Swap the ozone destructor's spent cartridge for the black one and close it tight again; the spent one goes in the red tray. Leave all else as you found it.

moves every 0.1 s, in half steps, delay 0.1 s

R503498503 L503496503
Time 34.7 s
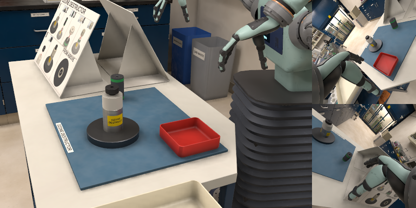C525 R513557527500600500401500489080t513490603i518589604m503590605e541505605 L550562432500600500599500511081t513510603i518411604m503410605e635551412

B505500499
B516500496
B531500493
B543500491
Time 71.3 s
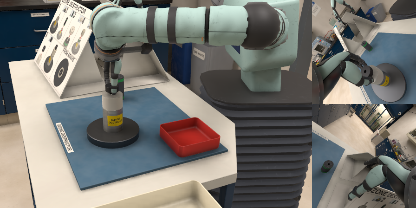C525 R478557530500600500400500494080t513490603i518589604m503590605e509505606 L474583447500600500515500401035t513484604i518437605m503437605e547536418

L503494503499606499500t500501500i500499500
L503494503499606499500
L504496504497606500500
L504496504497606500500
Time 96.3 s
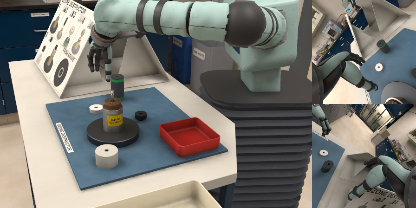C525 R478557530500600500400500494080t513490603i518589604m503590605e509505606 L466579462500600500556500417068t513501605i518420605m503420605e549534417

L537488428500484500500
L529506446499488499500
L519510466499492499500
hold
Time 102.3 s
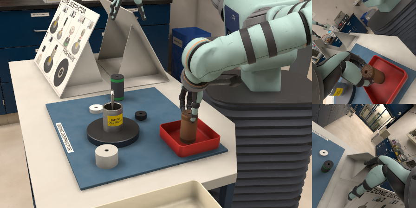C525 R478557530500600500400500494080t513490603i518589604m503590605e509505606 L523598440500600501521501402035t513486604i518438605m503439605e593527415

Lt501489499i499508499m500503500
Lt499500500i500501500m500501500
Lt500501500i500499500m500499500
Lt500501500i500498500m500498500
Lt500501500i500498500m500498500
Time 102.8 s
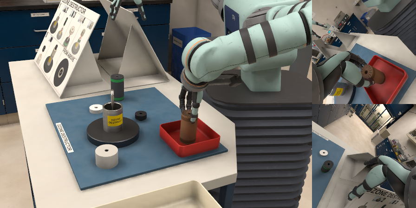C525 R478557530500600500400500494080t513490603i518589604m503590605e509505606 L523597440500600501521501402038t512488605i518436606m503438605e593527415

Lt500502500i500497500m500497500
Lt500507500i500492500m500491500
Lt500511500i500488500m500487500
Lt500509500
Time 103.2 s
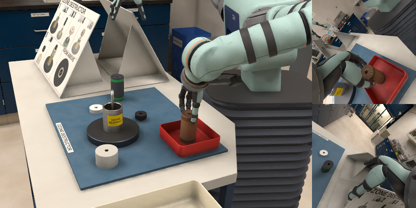C525 R478557530500600500400500494080t513490603i518589604m503590605e509505606 L523597440500600501521501402049t512492605i518430606m503431605e593527415

hold
Lt501501500
hold
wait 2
L500486503
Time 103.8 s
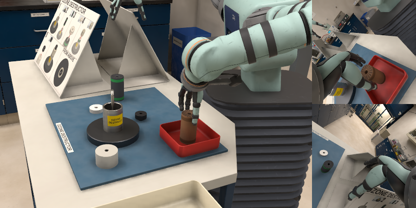C525 R478557530500600500400500494080t513490603i518589604m503590605e509505606 L523597440500600501521501402063t513499605i518423606m503423605e593527415

L501470501
L495458512
L481448531
L462450552
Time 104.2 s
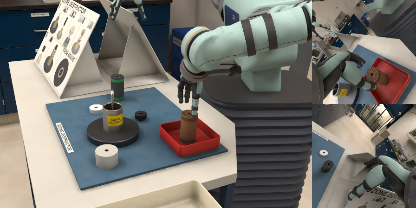C525 R478557530500600500400500494080t513490603i518589604m503590605e509505606 L522591442500600501521500402063t513499605i518423606m503423605e594527415

L446460570
L437474580
L435484584
L434490586
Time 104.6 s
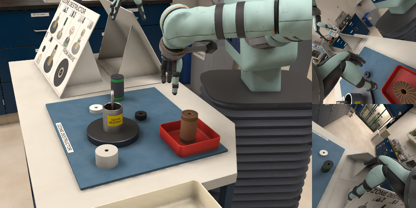C525 R478557530500600500400500494080t513490603i518589604m503590605e509505606 L509584457501600500521500402063t513499605i518423606m503423605e582528413

L434494586
L435500584e397512516
L434504586
L434506586
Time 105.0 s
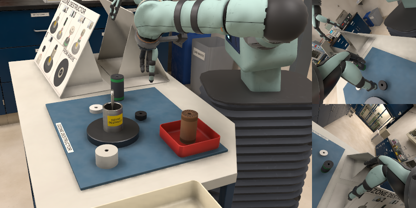C525 R478557530500600500400500494080t513490603i518589604m503590605e509505606 L494584475501600500521500402063t513499605i518423606m503423605e561531414

L434510586
L437516583
L438520581
L446520572
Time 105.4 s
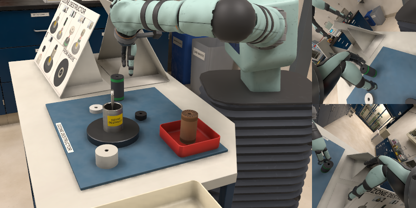C525 R478557530500600500400500494080t513490603i518589604m503590605e509505606 L478587496501600500521500402063t513499605i518423606m503423605e534535425

L457520558
L472516537
hold
L500500503499500501500
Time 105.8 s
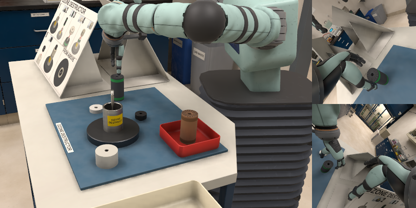C525 R478557530500600500400500494080t513490603i518589604m503590605e510505606 L471591504501600501521500402063t513499605i518423606m503423605e526537431

hold
hold
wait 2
L501498501
hold
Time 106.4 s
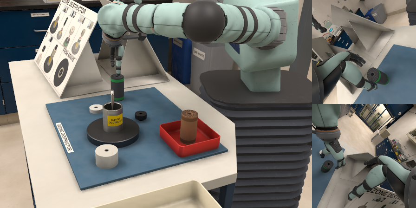C525 R478557530500600500400500494080t513490603i518589604m503590605e510505606 L471591504500600500521500402063t513499605i518423606m503423605e526537431

hold
L503508500t500498500i500502500m501503500
L504522501t500496500i500504500m501505500
L504526501m500505500
L503524503t500496500i500504500m500505500
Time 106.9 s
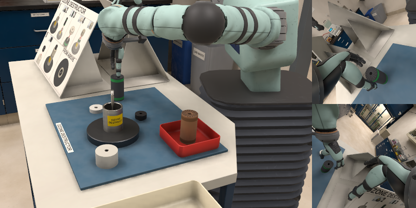C525 R478557530500600500400500494080t513490603i518589604m503590605e509505606 L471594504500600500521500402059t513497605i518425606m504426605e526539431

L503516503t500496500i500504500m500505500
L503510503t499496500i500504500m500505500
Lt499496500i500504500m500505500
L501498501t500496500i500505500m500505500
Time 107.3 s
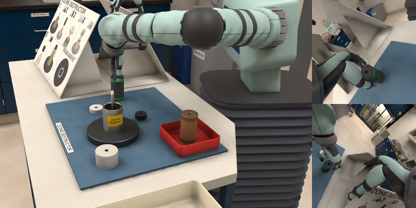C525 R478557530500600500400500494080t513490603i518589604m503590605e509505606 L471598504500600500521500402049t513493605i518430606m504432605e525541431

Lt500496500i500505500m500505500
Lt500496500i500505500m500505500
Lt500496500i500506500m500505500
Lt500501500i500506500m500500499
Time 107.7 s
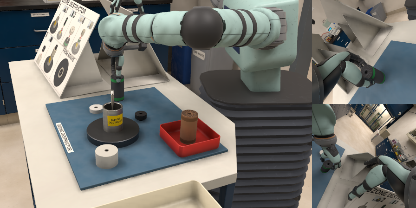C525 R478557530500600500400500494080t513490603i518589604m503590605e509505606 L471599504500600500521500402039t513488605i518436606m504438606e525541431

Lt500499500i500501500m500501500
Lt500490499i499504499m500503499
L503494503t501482497i499509498m500506499
L503482503500494500500t501484497
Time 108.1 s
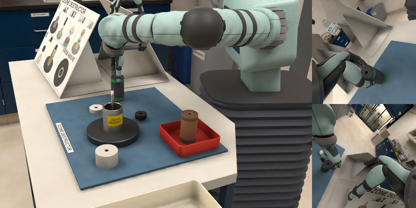C525 R478557530500600500400500494080t513490603i518589604m503590605e509505606 L471599504500600500521500402037t513488605i518438606m503438605e525541431

L503464500500488500500t501484497i500511498m500507498
L502440491500486500500
L503420481500484500500t501483497i500512497m500508498
L504412463500482500500t501481496i499513497
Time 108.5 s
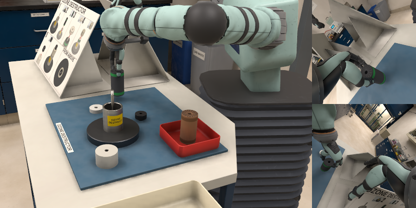C525 R478557530500600500400500494080t513490603i518589604m503590605e510505606 L471591502500600500528500404035t513487604i518439606m503439605e528537430

L505412443500480500500t502478495i499514496m501509497
L506418430500480500500e551462476
L505428419500482500500e551472476
L505438413500482500500m500508498
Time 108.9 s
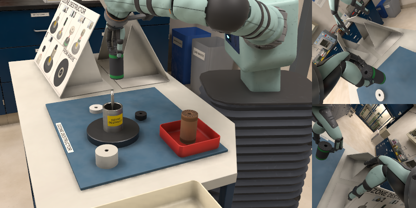C525 R478557530500600500400500494080t513490603i518589604m503590605e510505606 L472573491500600500542500409035t513487604i518439605m503440605e538529425

L505446408497482500500
L506456403497482500500
L506466401500480500500
L506482403499480499500
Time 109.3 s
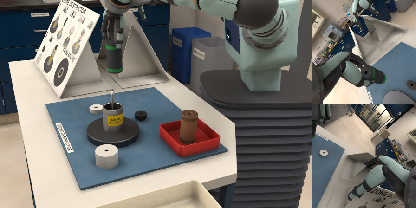C525 R478557530500600500400500494080t513490603i518589604m503590605e509505606 L473561467500600501555501417034t513487605i518439605m503440605e552526418

L505494410499482499500
L504504429499488499500
L504512453499494501500
L503508479499496501500
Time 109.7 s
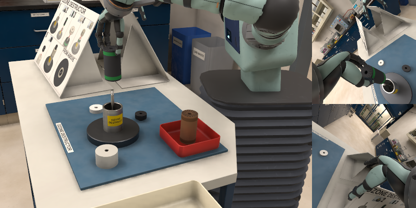C525 R478557530500600500400500494080t513490603i518589604m503590605e509505606 L473561450501600501564500423034t513487605i518439605m503440605e557527416

hold
hold
hold
hold
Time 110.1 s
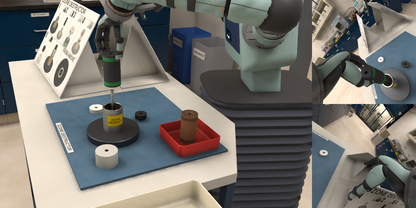C525 R478557530500600500400500494080t513490603i518589604m503590605e509505606 L474562447500600500565500424034t513487605i518439605m503440605e558528416

hold
hold
L503494503
hold
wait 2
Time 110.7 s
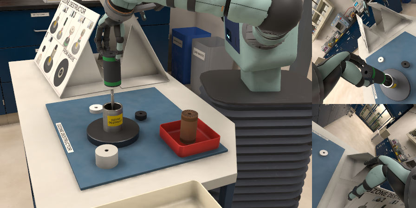C525 R478557530500600500400500494080t513490603i518589604m503590605e509505606 L474562447500600500565500424034t513487605i518439605m503440605e558528416

L502504504
L500512503
L501514501
L503516503
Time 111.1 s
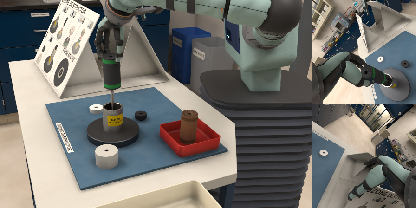C525 R478557530500600500400500494080t513490603i518589604m503590605e509505606 L473565447500600500565500424034t513487605i518439605m503440605e558528416

L503522503
L503530503
L502542504
L503554503
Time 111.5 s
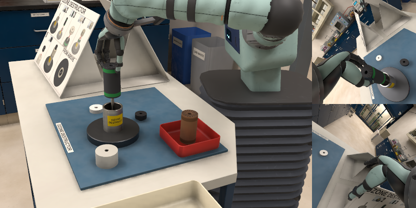C525 R478557530500600500400500494080t513490603i518589604m503590605e509505606 L473572447500600500565500424034t513487605i518439605m503440605e559530415

L504558504
L504556504
L503552503
L503546503
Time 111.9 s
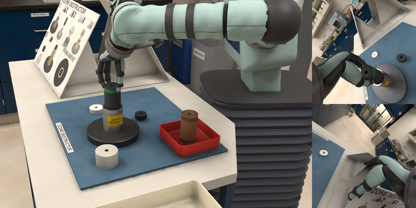C525 R478557530500600500400500494080t513490603i518589604m503590605e509505606 L474586447500600500565500424034t513487605i518439605m503440605e558533414

L503536503e490504502
L503524503
L503514503t501478495m501509497
L503508503
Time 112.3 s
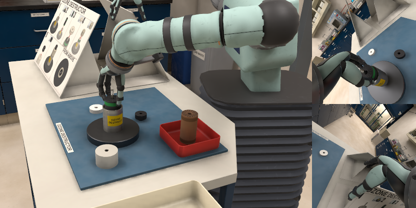C525 R478557530500600500400500494080t513490603i518589604m503590605e509505606 L474592447500600500565500424034t513487605i518439605m503440605e557533414

L501502501
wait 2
Lt501483497i499510498m501507498
Lt500494499i500503499m500502499
Lt500501500i500499500m500499500
Lt500501500i500499500m500499500
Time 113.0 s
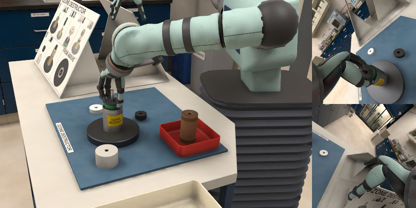C525 R478557530500600500400500494080t513490603i518589604m503590605e509505606 L474594447500600500565500424036t512488604i518439605m503439605e557534414

Lt500501500i500498500m500498500
Lt500502500i500498500m500498500
Lt500505500i500494500m500493500
L502496504t500509500i500489500m500488500
Li499488500m500488500
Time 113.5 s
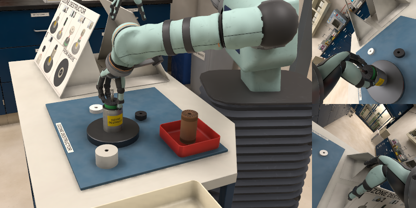C525 R478557530500600500400500494080t513490603i518589604m503590605e509505606 L474594447500600500565500424050t512494605i518431605m503431605e557534414

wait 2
Lt501500500i500499500
hold
L503494503
L503492503
